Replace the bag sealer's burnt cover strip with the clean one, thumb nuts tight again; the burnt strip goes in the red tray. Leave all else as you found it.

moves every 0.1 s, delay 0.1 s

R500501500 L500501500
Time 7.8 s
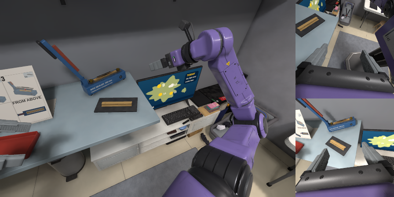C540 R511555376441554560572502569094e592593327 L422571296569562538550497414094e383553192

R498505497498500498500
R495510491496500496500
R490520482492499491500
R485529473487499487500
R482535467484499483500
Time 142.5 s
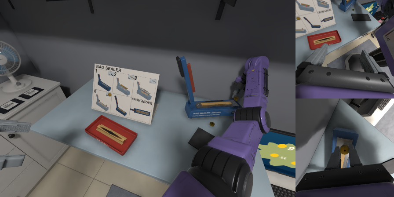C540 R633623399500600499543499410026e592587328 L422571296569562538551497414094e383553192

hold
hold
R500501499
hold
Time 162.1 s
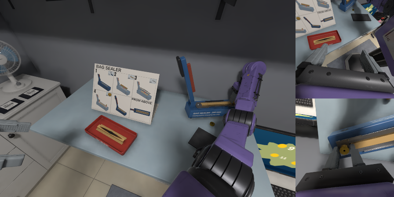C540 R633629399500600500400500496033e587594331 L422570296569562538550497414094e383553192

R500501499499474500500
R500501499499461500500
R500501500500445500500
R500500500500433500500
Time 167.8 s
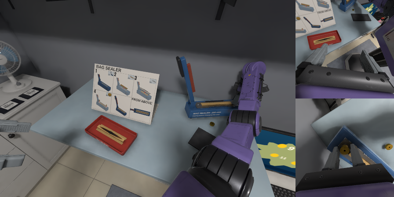C540 R633629399500600500447500415033e590593329 L422571296569562538550497414094e383553192

R500501500500445500500
R500500500500433500500
R500501500500433500500
R500501500500452500500
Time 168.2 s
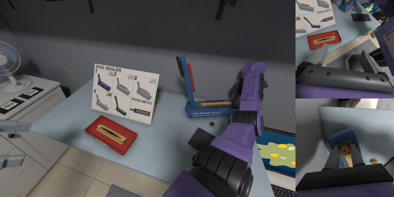C540 R633629399500600500501500400033e591592328 L422571296569562538550497414094e383553192

R500501500500475500500
hold
hold
hold
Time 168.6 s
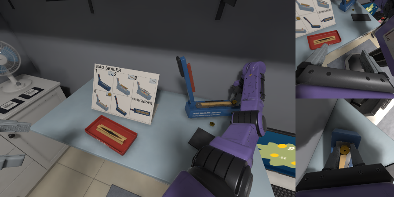C540 R633629399500600500543500410033e592592328 L422571296569562538550497414094e383553192

R500502500500524500483e501497500
R499502500500548500500
R499502500500567500500
R499502500500572500500
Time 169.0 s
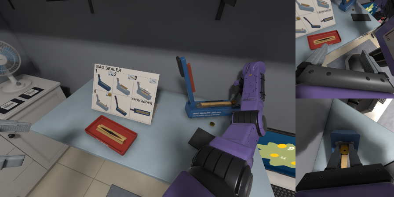C540 R633629399500600500522500402025e592591328 L422571296569562538550497414094e383553193

R499502500500573500500
R499502500501573500500
R499502500501572500500
R500502500501572500500
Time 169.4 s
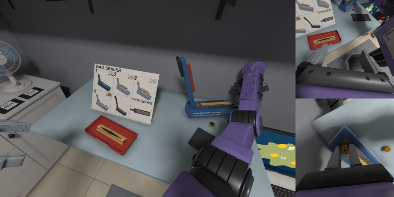C540 R633629399500600500440500420025e590593329 L422571296569562538550497414094e383553192

R499501500500572500500
R499501500500573500500
R499501500500573500500
R499501500501573500500e496502503
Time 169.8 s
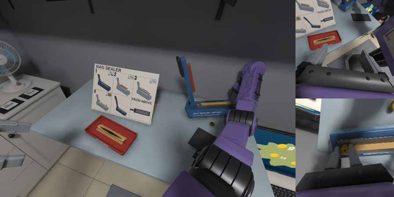C540 R633629399500600500400500493025e587594331 L422571296569562538550497414094e383553192

R499501500501572500500
R499501500501568500500
R500501500501548500500
R500501500501525500500
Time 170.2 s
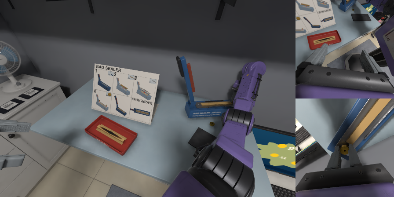C540 R633629399500600500430500571025e585595333 L422571296569562538550497414094e383553192

hold
hold
hold
R499501500500499500510
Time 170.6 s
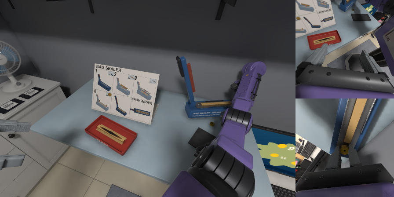C540 R633629399500600500447500585024e585595333 L422571296569562538550497414094e383553192

R499501500500492500509
R500501500500484500500
R500501500500478500500
R500501500500476501500
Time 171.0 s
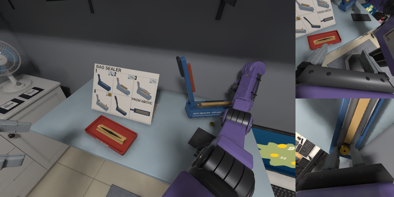C540 R632629399500600500440500580033e585596333 L422571296569562538550497414094e383553192

R500501500500476501500
R500501500500474500500
R500501500500461500500
R500501500500445500500
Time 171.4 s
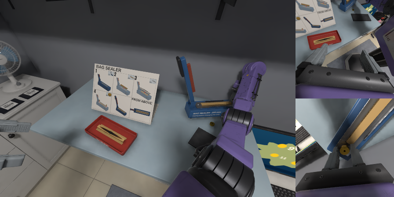C540 R632629399500600500420500560033e586595333 L422571296569562538550497414094e383553192

R501501500499433500500
R501500500500429500500e509494493
R500500500500428500500
R499501500500428500500
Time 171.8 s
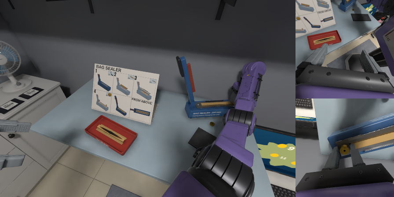C540 R633629399500600500400500493033e587594331 L422571296569562538550497414094e383553192

R500501500500428500500
R500501500500428500500
R500501500500428500500
R500501500500428500500
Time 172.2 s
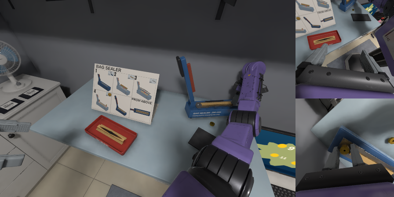C540 R633629399500600500440500420033e590593329 L422570296569562538550497414094e383553192

R500501500500428500500
R500500500499431500500
R500501500500451500500
hold
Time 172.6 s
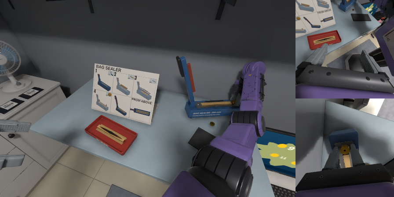C540 R632629399500600500521500402033e591592328 L422570296569562538550497414094e383553192

R500501500500493500500
hold
hold
R500501499500524500483
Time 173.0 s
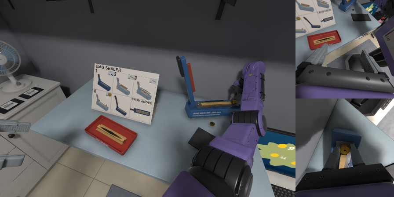C540 R632629399500600500543500410033e592591328 L422570296569562538550497414094e383553192

R500502499501548500500
R500502499501568500500e498503501
R500502499501572500500
R500501499500573500500
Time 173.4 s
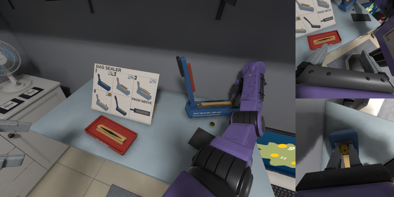C540 R633629399500600500501500400025e591593328 L422570296569562538550497414094e383553192

R500501499500573500500
R500501499500573500500
R499501499500572500500
R499501499500572500500
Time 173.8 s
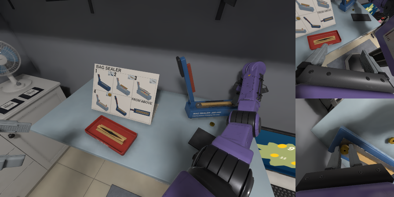C540 R633629399500600500424500435025e589594330 L422571296569562538550497414094e383553192

R499501499501572500500
R499501499501573500500
R499501499501572500500e496502505
R499501499500572500500
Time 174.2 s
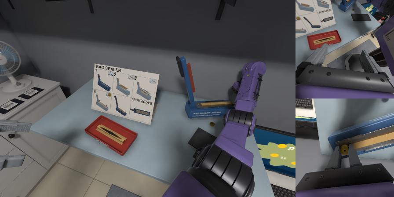C540 R633629399500600500401500515025e587595331 L422571296569562538550497414094e383553192

R499501499500568500500
R499501499500549500490
R499501499500524500510
R499501499500500500509
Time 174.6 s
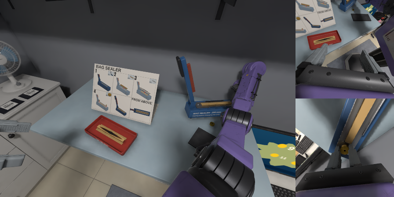C540 R632629399500600500441500581024e585595333 L422571296569562538550497414094e383553192

R500501499500485500500
R500501500500478500500
R501501500500476500500
R500501500500476500500
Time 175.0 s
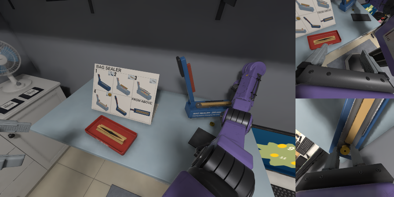C540 R633629399500600500435500576033e585596333 L422571296569562538550497414094e383553193

R500500500500473500500
R500500500500460500500e508495496
R500501500499444500500
R500501500499433500500
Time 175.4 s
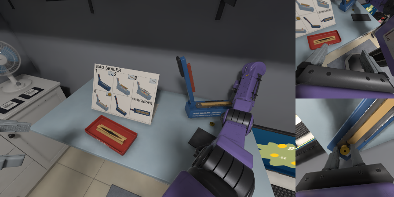C540 R633629399500600500414500551033e586595332 L422571296569562538550497414094e383553192

R500501500500429500500
R500501500500428501500
R500501500500428500500
R500501500499428500500
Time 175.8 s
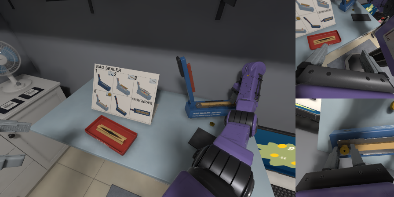C540 R632629399500600500404500472033e588595330 L422571296569562538550497414094e383553192

R500501500500428500500
R500501500499428500500
R500501500500428500500
R500500500500428500500
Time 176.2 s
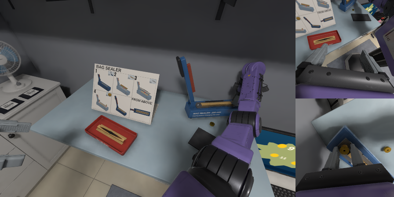C540 R633629399500600500459500409033e590593329 L422571296569562538550497414094e383553192

R500500500500432500500
R500500500500452500500
R500501500500475500500
hold
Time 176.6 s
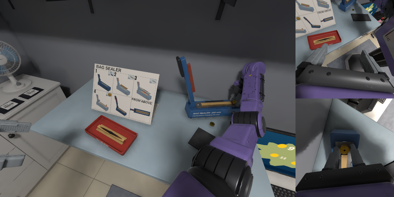C540 R632629399500600500536500407033e592592328 L422571296569562538550497414094e383553192

hold
hold
R500501500500524500483e501496502
R500501500500548500500
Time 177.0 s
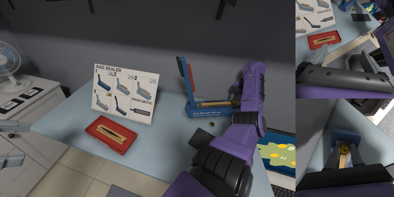C540 R633629399500600500542500409033e592592327 L422571296569562538550497414094e383553192

R500501500500567500500
R500501500500572500500
R500501500500572500500
R500501500501572500500
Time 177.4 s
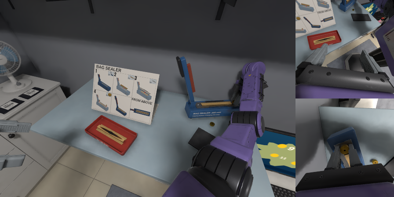C540 R633629399500600500479500402025e591593328 L422571296569562538550497414094e383553192

R500501500501572500500
R500501499501572500500
R500501499500573500500
R500501499500570500500e497500503
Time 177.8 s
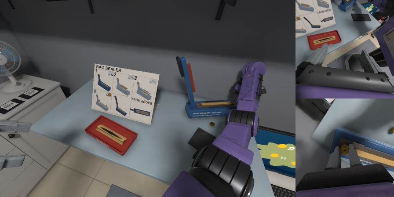C540 R633629399500600500412500452025e588594330 L422571296569562538550497414094e383553192

R500501499500556500500
R500501500500541500500
R500501500500529500500
R500501500500525500500
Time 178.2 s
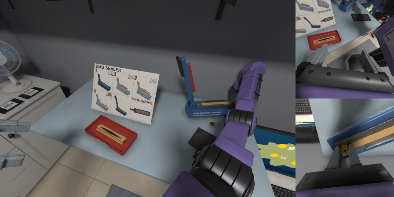C540 R633629399500600500402500521025e587594331 L422570296569562538550497414094e383553192

R500501500500524500500
R500501500500524500500
R500501500500524500500
R500501500500523500500
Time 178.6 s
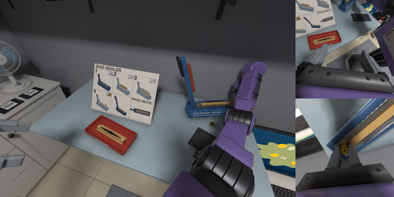C540 R633629399500600500413500549025e586594332 L422570296569562538550497414094e383553192

R500501500500523500500
R500501500500523500500
R500501500500524500500
R500501500500523499500
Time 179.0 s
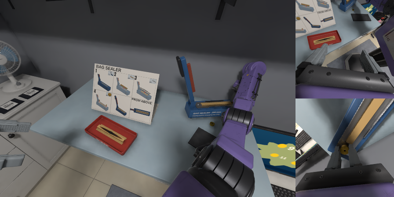C540 R633629399500600500430500571025e585594333 L422570296569562538550497414094e383553192

R500501500500516499500
hold
R500501500500502500500
hold
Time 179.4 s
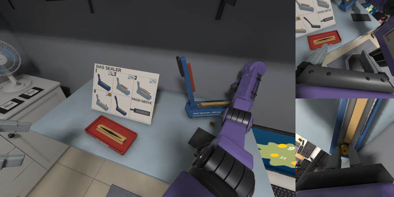C540 R633629399500600500446500584025e585595333 L422570296569562538550497414094e383553192

hold
R500501500500500500510
R500501500500500500509
hold
hold
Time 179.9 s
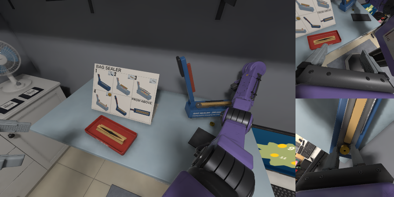C540 R633629399500600500447500585033e585595333 L422570296569562538550497414094e383553192

R500499500
R500490499
R499481499500498500500
R498474495500491500500
R496475491500482500500
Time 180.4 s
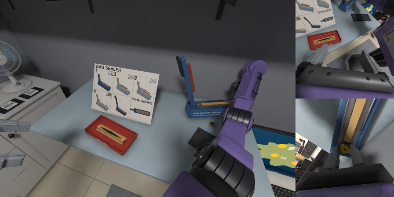C540 R633626399500600500446500584033e585594333 L422570296569562538550497414094e383553192

R493484483500468501500
R490495478500455501500e520518471
R489505473500446501500e527519460
R488508471499441500500e532511453
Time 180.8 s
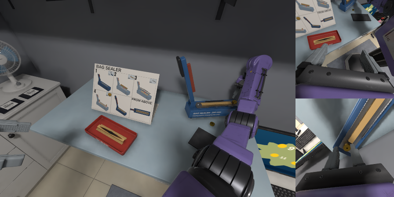C540 R631619395500600500423500563034e590597328 L422570296569562538550497414094e383553192

R488508470499440501500e531503451
R487508470499440501500e527499454
R485509473499440501500
R484511475499440501500
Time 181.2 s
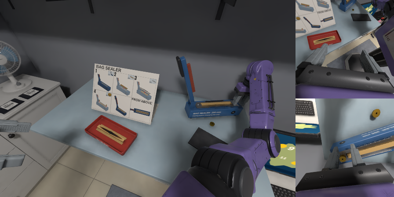C540 R626622385500600500400501499034e599601312 L422571296569562538550497414094e383553193

R481513479499440501500
R480515481499440501500
R478517484499440501500
R476518486499440501503
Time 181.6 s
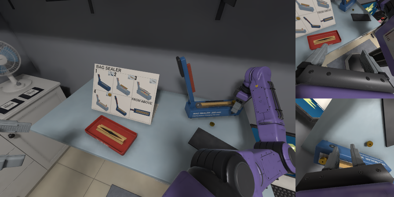C540 R621625377500600500425500433034e603603301 L422571296569562538550497414094e383553192

R474520490499440501500
R472521493500440500504
R470523496500441500500
R469524497500441500500
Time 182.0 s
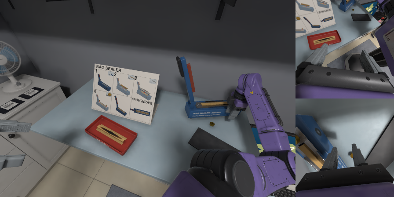C540 R612632373500600500488500401041e605604294 L422571296569562538550497414094e383553193

R469524498499442501500
R470523499499444501500
R474520499500451501500
R478516499500459500500
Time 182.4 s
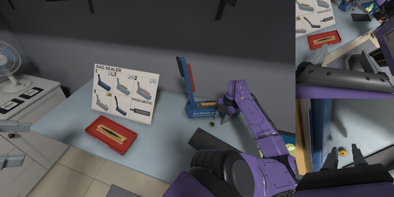C540 R601640372501600499555499416041e605605291 L422571296569562538550497414094e383553192

R484512499500470500500e498506499
R489509499500480500500e496508501
R494505500500490501500e496508501
R497503500500496501500
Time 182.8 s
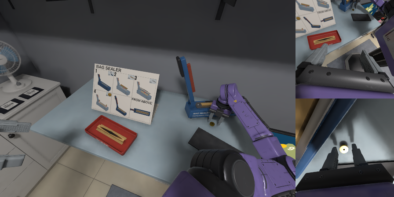C540 R595644372501600500584499446041e604607291 L422571296569562538550497414094e383553193

R499502500500499500500
R500501500
hold
hold
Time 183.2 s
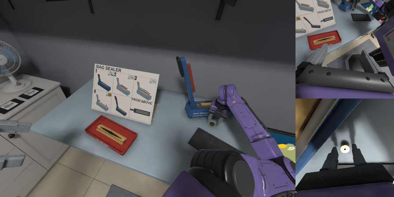C540 R594645372501600499586499449041e603608291 L422571296569562538550497414094e383553192

R500503500
R501506501
R501508501501500501500
R501508501
R500508500
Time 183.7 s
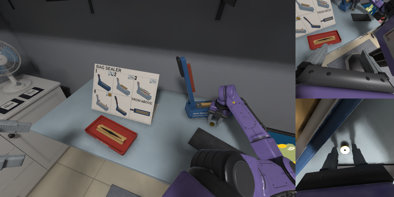C540 R595646372501600500586499449041e603609291 L422571296569562538550497414094e383553192

R500507500
hold
R500503500
hold
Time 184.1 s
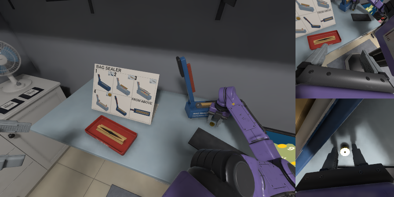C540 R595648372500600500586500449041e602610290 L422571296569562538550497414094e383553192

R499502500500500500476
hold
R500501500
hold
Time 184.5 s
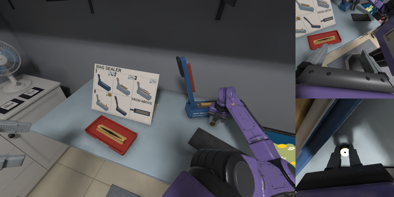C540 R594648372500600500586500449025e602610290 L422571296569562538550497414094e383553192

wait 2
R499491500
R497479500500501500500
R491466502
R483458505500502500500
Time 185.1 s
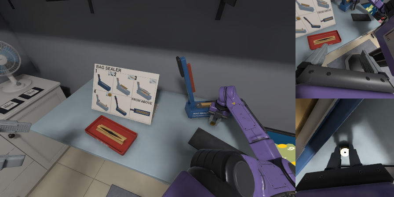C540 R594646372500600501586500449025e603609290 L422571296569562538550497414094e383553192

R473453512500503500500
R465450521500504499490
R465456534500505499500
R470465544500506500500
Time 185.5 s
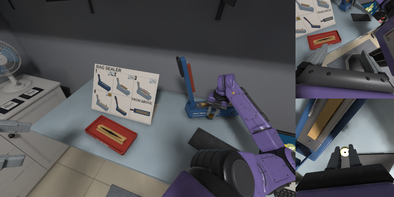C540 R587630376500600501584500446024e605602298 L422571296569562538550497414094e383553193

R478477547500506500500
R484486543500505500500
R490500531
R495511519501502500500
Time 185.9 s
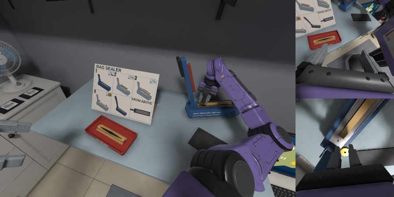C540 R578620390501600499581499441024e601593315 L422571296569562538551497414094e383553192

R498519508
R500520503
R500515501
hold
